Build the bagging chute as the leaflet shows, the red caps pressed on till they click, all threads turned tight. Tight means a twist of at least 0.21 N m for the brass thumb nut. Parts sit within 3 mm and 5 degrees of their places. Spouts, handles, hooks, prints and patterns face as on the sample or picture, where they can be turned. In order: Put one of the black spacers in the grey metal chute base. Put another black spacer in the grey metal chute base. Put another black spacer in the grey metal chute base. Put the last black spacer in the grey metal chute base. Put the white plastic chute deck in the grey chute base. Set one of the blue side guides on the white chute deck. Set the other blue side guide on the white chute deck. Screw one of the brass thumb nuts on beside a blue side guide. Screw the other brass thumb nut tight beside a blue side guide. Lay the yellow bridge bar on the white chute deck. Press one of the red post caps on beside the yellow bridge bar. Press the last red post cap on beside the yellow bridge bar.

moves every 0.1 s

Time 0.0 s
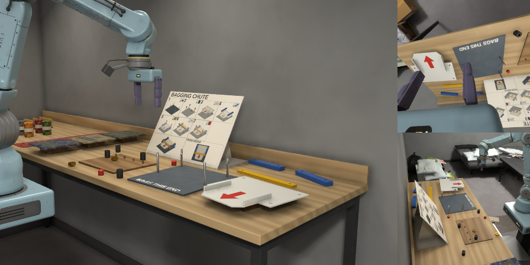C509 R460526536500600500428500570072e384446529

R500500500500500500462
R497502507
R492506517
R487511530
R483514540
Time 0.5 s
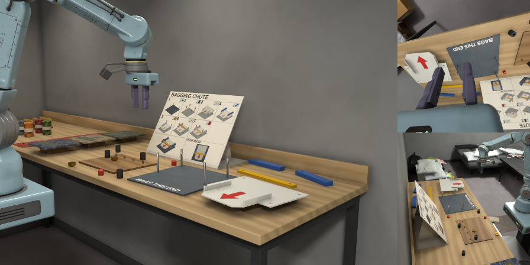C509 R456530545500600500428500569034e383446530

R481515545
R480516546
R479517548
R480517547
R480516546
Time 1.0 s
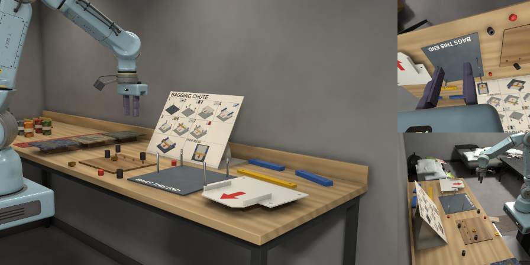C509 R445539570500600500428500570034e383446536

R480517547
R480518547
R480518546
R480517546
R479517547
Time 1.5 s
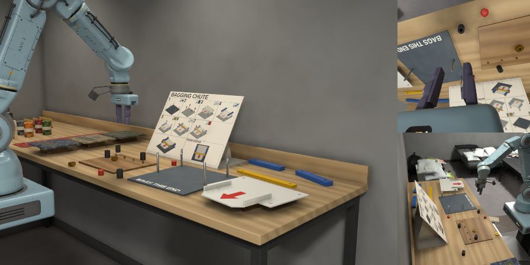C509 R435547593500600500428500570034e389449546

R480518546
R481518545e516512525
R480519547
R480518546
R480518545
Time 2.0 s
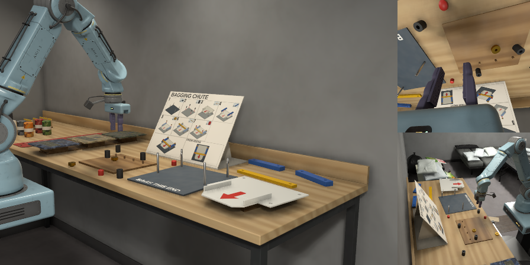C509 R423558620500600500428500570034e396456561

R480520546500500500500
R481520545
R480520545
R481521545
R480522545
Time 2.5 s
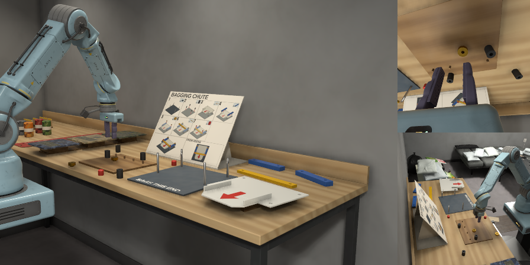C509 R412569645500600499428500570034e399466581

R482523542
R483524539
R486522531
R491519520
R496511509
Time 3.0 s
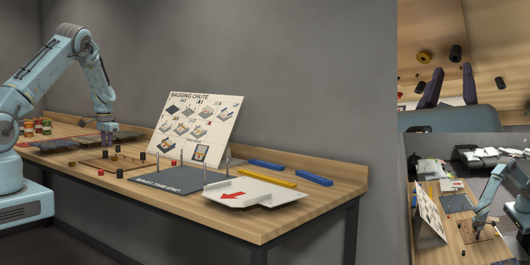C509 R405580661500600499428500569034e397479598

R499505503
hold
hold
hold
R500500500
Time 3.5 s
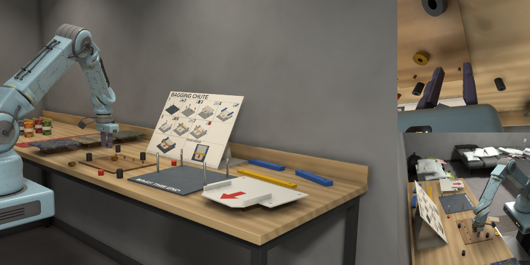C509 R405581662500600500428500570034e397480599

R500499501
R501495506500499500500
R501490513500498500500
R502489527500495500500
R504490541500492500500
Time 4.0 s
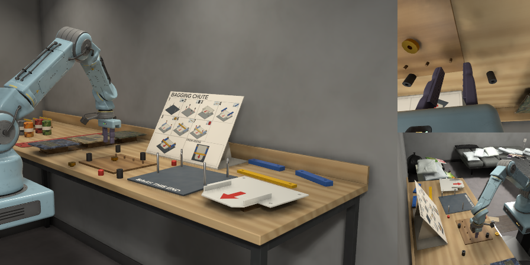C509 R406577668500600500426500567034e396482601

R505495549500490500500
R505499550500490500500
R504504544500491500500
R504508538501493500500
R503512532501494500500
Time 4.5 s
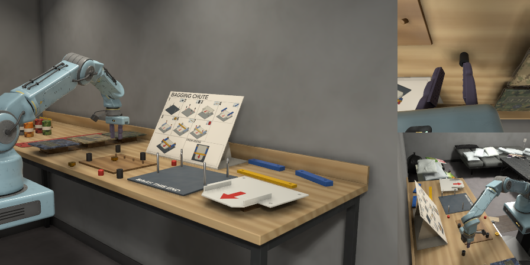C509 R408578694500600500415500552034e394503616

R502515521500495500500
R501514511500497500500
R501507504
hold
hold
R500500500
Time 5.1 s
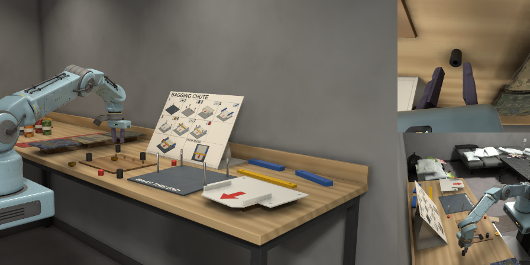C509 R409582698500600500413500549034e393514621

R501502500
R501508500
R501512499
R501513499
R501511499501500500500
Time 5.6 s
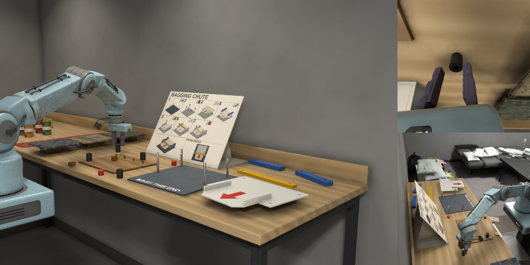C509 R409587698500600500413500549034e394515621

R501509500
R501506500
hold
hold
hold
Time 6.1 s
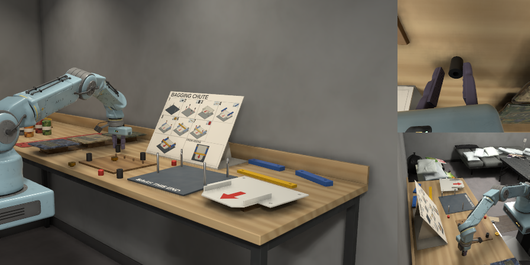C509 R410590698500600501413499549034e394516621

R500500500500500500466
hold
hold
hold
hold
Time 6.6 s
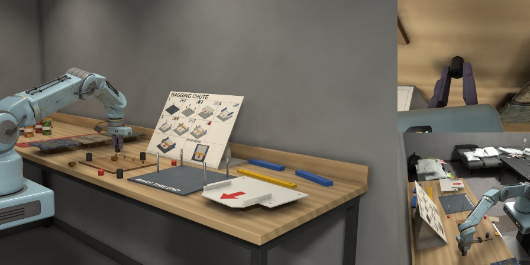C509 R410590698500600501413500549020e394516621

hold
hold
hold
R501490499
R504481496
R515475485500501500500e513476486
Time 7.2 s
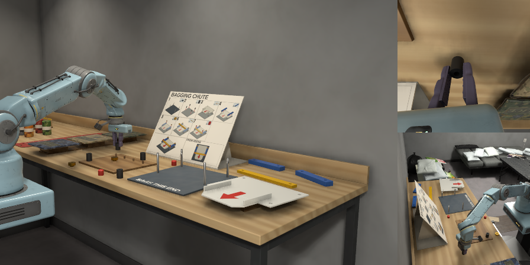C509 R410587698500600501413499549020e394513620

R526477474499502500500e521470478
R534478467500502500500
R534481465500502500500
R537483463500503500500
R537485463500503500500
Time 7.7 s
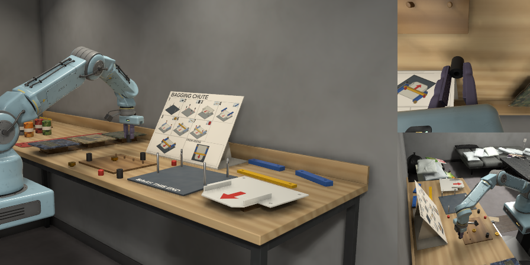C509 R427575680500600501415500553020e406497606

R537487463499503500500
R538487463499503500500
R538489463500504500500
R538490462500504500500
R538490462500503500500
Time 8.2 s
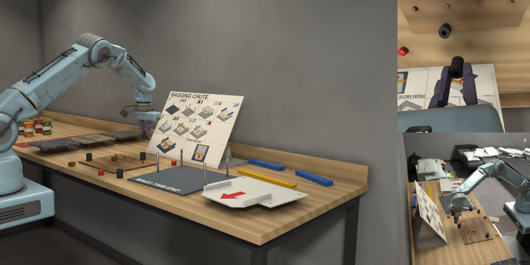C509 R448568660500600500419500558020e415487592

R537491463500503500500
R538492463500503500500e517494474
R539493462500503500500e518496474
R539494462500503500500e516497476
R538495462500503500500e515499478
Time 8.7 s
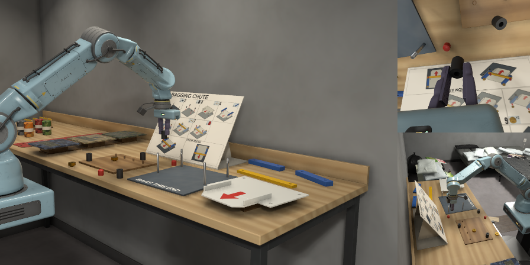C509 R468564640500600501422500563020e424484578

R537499463499503500500e515502479
R534503466
R525507475500502500500
R516508485
R507506494
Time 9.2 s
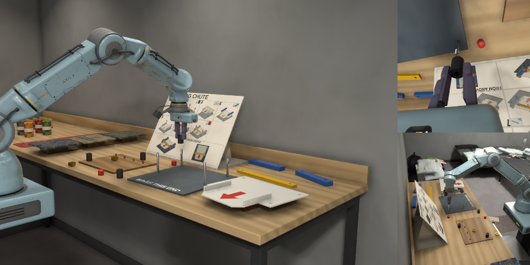C509 R483566624500600500425500566020e431486570

R501504499
hold
hold
hold
R500503500
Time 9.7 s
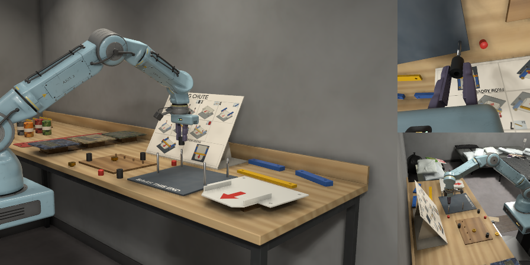C509 R484567624500600500425500566020e431486570

R501506500
R501509500501500500500
R500509501
R499510500
R499512500
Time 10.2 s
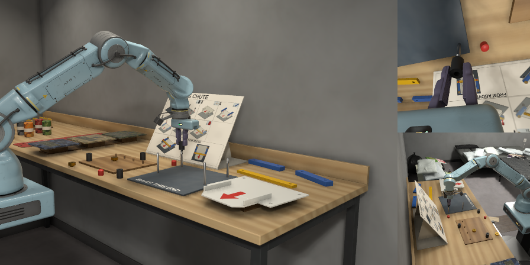C509 R484571624500600501425499566020e432488570

R500517500
R501521500
R500523500
R500522500
R500520500
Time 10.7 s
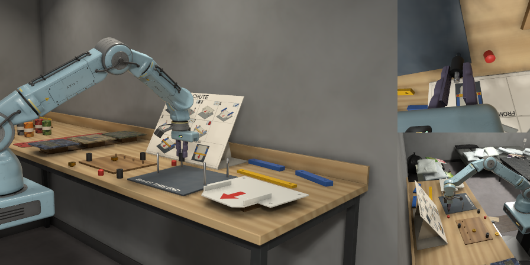C509 R484583624500600501425499566020e435493572

R500517500
R499512500
R500507500
hold
hold
hold
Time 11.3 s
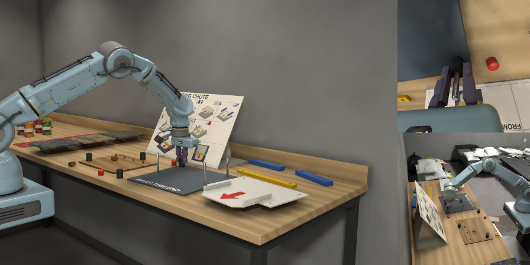C509 R484588624500600501425499566020e436495572

R500501500500500500514
hold
hold
hold
hold
hold
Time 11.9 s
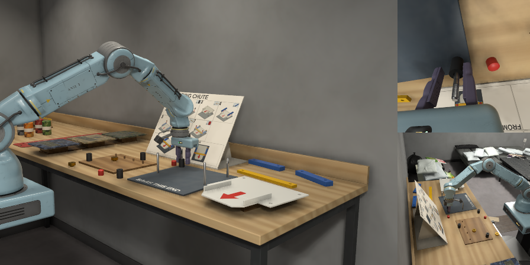C509 R484588624500600501425499566034e436496572

R499489500
R498479501
R499471501
R498471502
R490474508
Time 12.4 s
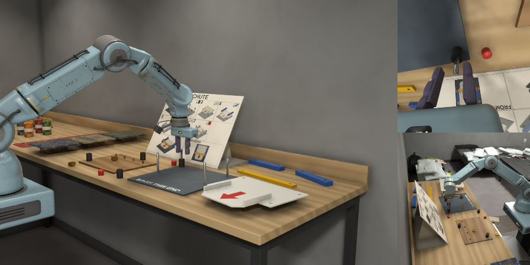C509 R483577624500600501425499566034e433490571

R479478515500501500500
R469485522
R462491526499501500500
R460498528499502500500e483493515
R460502528
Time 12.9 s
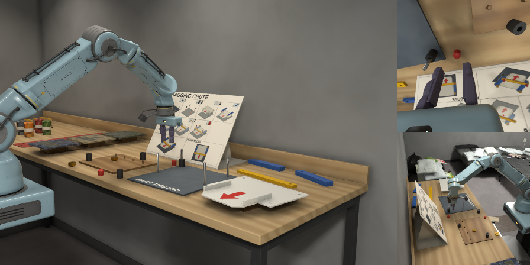C509 R466570636501600500426500567034e424483577

R459507528500502500500
R459510529
R464514526500501501500
R468518522500501501500
R479518515
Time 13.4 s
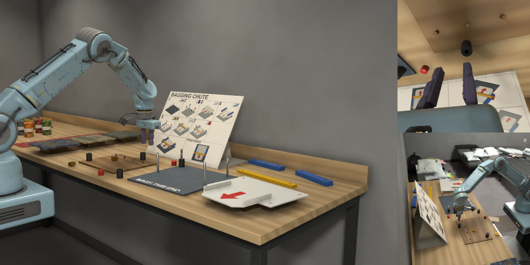C509 R446576650500600500428500569034e416484587

R490515507500501500500
R497509502
hold
hold
R500500500
R500501500
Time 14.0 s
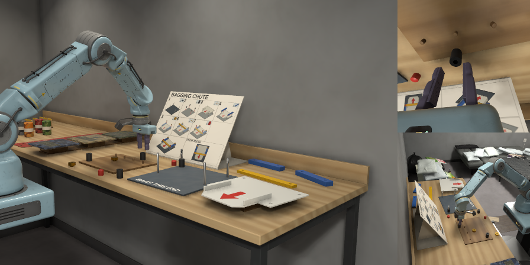C509 R443581652500600500429500570034e416486590

R500506499
R501511498
R501513499
R501511499
R501510499
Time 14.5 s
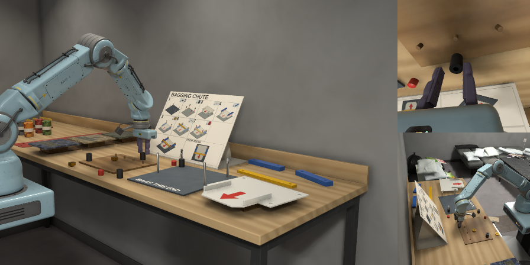C509 R444586652500600500429500570034e417488591

R501508500
hold
hold
hold
R500500500
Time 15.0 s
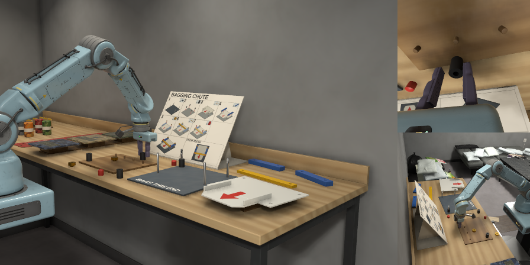C509 R444588652500600500429500570034e417489592

R500500500500500500466
hold
hold
hold
hold
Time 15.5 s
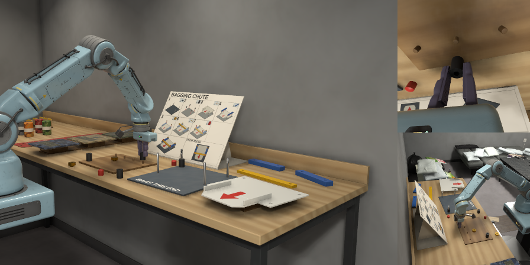C509 R444588652500600500429500570020e417489592

hold
hold
hold
R500490498
R502478495
R507470483500499500500
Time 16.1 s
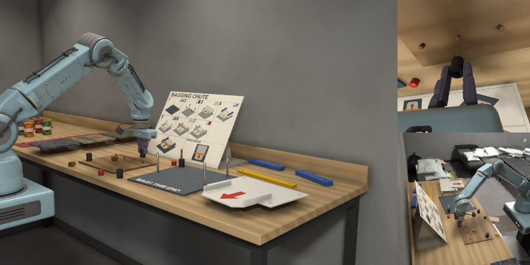C509 R444583651500600500429500570020e417487590

R512469471
R516471461500498500500e503474466
R517474457e503476464
R518478455499499500500e502478465
R518481455499499500500
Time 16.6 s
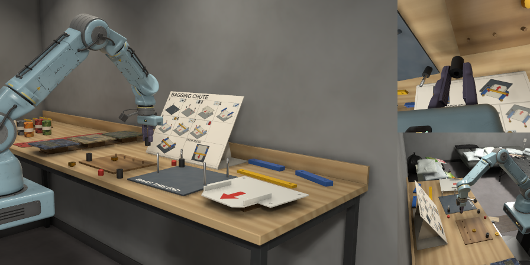C509 R452568631500600500427500568020e417473572

R519484453500498500500
R518487453
R518492455500499500500
R517497458499499500500
R512504470
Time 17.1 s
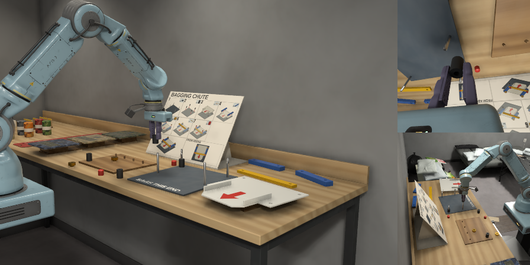C509 R462563606500600500425500566020e417466556

R507508483500499500500
R504508493
R501504498
R500502500
hold
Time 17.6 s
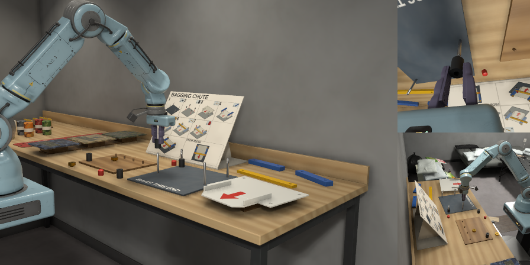C509 R464566601500600500424500565020e419466554

hold
hold
R499503500
R499507501501500501500
R500509501
R501509500
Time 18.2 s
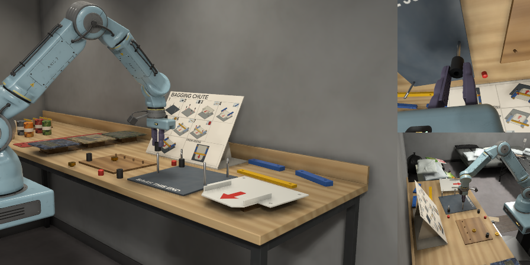C509 R464568602499600501424499566020e420468554

R500510500
R500513500
R500518500
R500522500
R500524500
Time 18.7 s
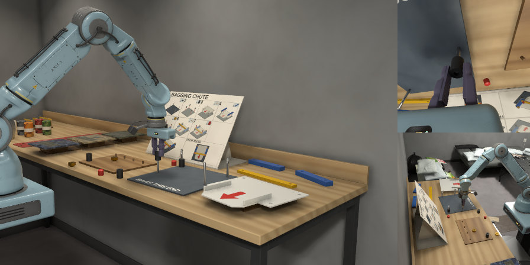C509 R464578602499600501424499565020e424471557

R500525500
R500522500
R499518500
R500512499
R500508499
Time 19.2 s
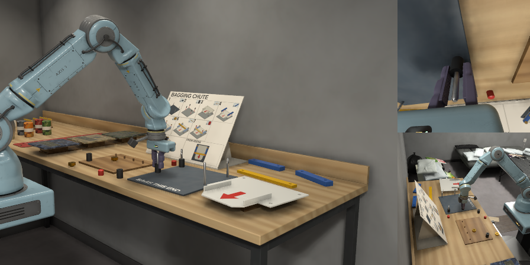C509 R464587601499600501424499566020e428477560

hold
hold
R500501500500500500513
hold
hold
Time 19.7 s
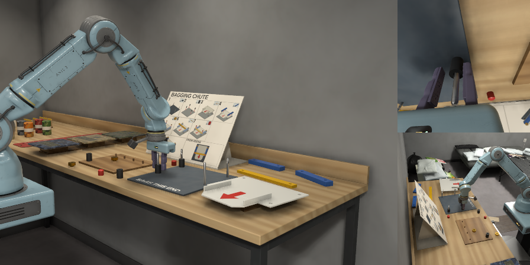C509 R464588602500600501424499565033e428477560

hold
hold
hold
R499488501
R498475502
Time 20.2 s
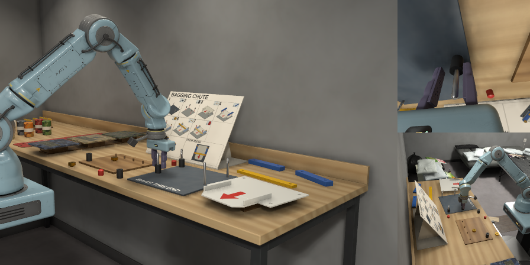C509 R464585602500600501424499566033e427476560

R494462504
R489457507
R477460515500501500500e475478496
R465467522
R458479526499501500500
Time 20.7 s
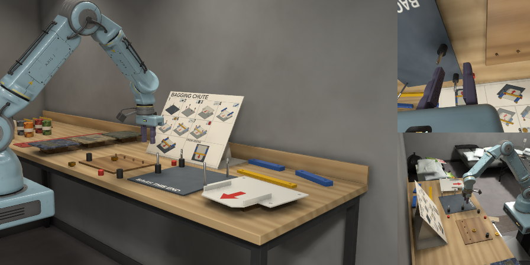C509 R454566608500600501425499566033e415465557

R455488528
R453496530500501500500
R453500529
R453504529500501501500
R453507530
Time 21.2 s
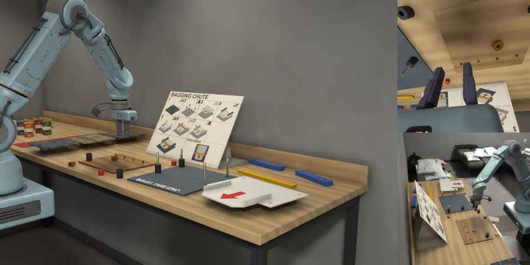C509 R426564625500600500426500568033e403461567

R453511530500501500500
R453512529500501500500
R454515529500501500500e488509526
R455517528500501500500
R457521527500501500500
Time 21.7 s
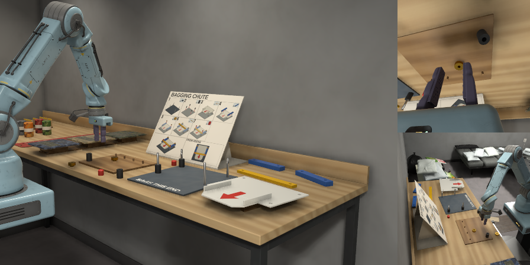C509 R402572640500600500428500569033e395464581

R462522524500501500500
R473522517
R485518509
R494510504
R498504501
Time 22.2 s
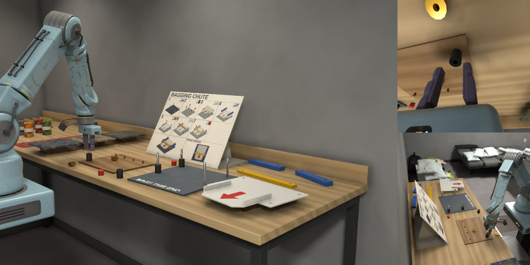C509 R391581647500600500428500570033e390470592

hold
hold
R501508500
R502515499
R502517498
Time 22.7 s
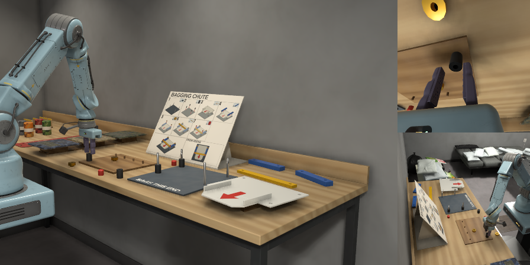C509 R392585647500600500428500570033e391472593

R501513498
R500508499
hold
hold
hold
R500500500500500500466
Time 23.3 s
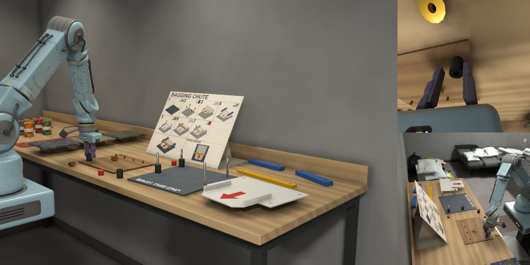C509 R392588646500600500428500570033e392474595

hold
hold
hold
hold
hold
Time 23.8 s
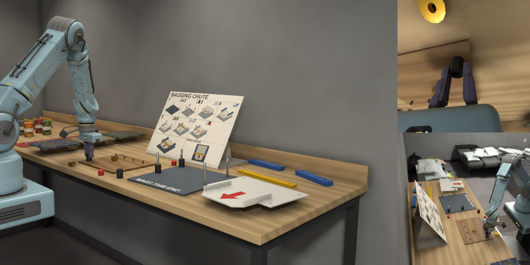C509 R392588646500600500428500570020e392474595

hold
hold
R501491499
R504482497
R516478488
R529480480
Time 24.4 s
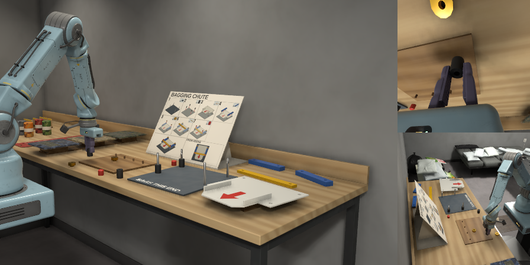C509 R393583645500600500428500570020e392470591

R538482473
R541484471500499500500
R542487470
R543488470e519493471
R542489470
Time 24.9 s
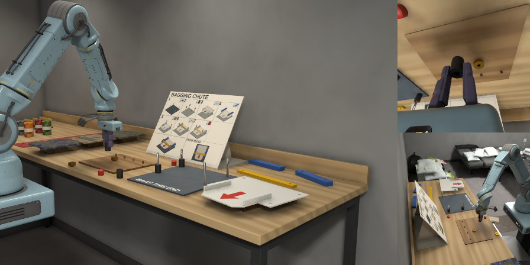C509 R416574629500600500428500569020e401464575

R543489469500499500500
R543490469
R542492470
R542492470499499500500
R543492470
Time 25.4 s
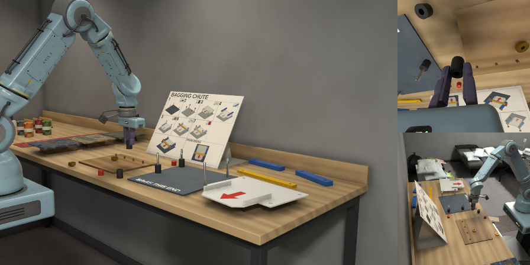C509 R439568612500600500427500568020e409462561

R544492469
R544493469
R543494469500499500500
R544494469
R543494469e517508479
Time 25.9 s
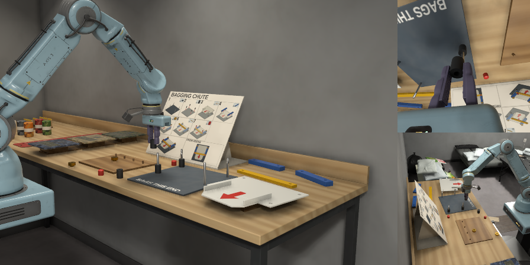C509 R463564595500600500426500567020e417464551

R543495469
R543496469500499500500
R544497469
R543498469
R543499469500500499500
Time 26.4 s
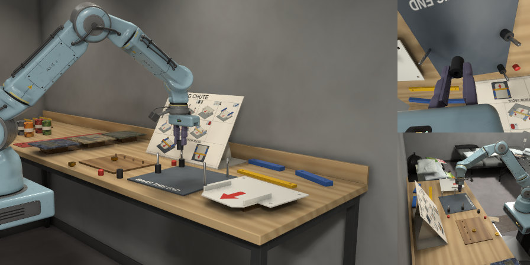C509 R487562578499600500425500566020e427471541

R541502471
R538504473500499500500
R529507480
R517507487
R507506495
